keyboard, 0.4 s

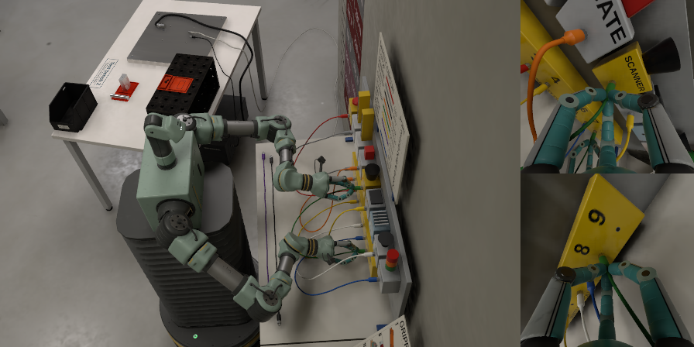R 163 1685 944, 95 32 3, -32 95 -1, 5, tips 0 -11 144, 10 5 144, -9 5 143. L 160 1520 1107, 95 33 2, 33 -95 1, 5, tips 0 10 144, 10 -5 145, -9 -4 145. Base. Camera 2553, -8 78 62, 99 11 0

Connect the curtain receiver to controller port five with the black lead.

R> z24 thumb 0 -5 2 index 6 3 2 middle -5 2 2 L> z24 thumb 0 5 1 index 5 -3 2 middle -5 -3 1
